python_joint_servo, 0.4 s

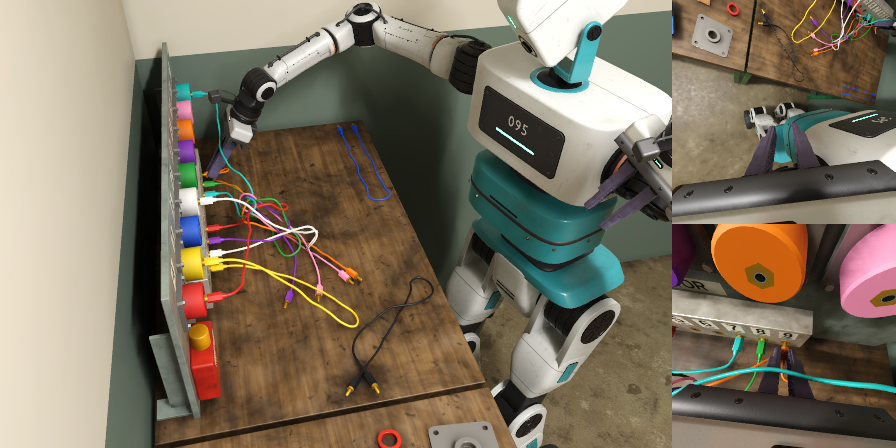R joints 99 76 -114 85 77 -47 33, 558 -562 69, 49 -16 -85, -30 -95 0, 12. L joints 134 86 -69 138 154 -101 77, 163 222 339, 3 -41 -91, 4 -91 41, 28. Torso joints 385. Base. Camera 896 660 953, -37 -66 -65, -87 49 0
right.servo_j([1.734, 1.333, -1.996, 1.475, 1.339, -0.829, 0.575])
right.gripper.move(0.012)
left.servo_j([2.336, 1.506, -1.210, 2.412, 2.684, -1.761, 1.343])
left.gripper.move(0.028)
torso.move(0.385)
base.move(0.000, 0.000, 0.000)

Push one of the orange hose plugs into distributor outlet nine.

right.servo_j([1.764, 1.247, -2.069, 1.350, 1.428, -0.777, 0.518])
right.gripper.move(0.000)
left.servo_j([2.330, 1.492, -1.216, 2.407, 2.675, -1.755, 1.345])
left.gripper.move(0.029)
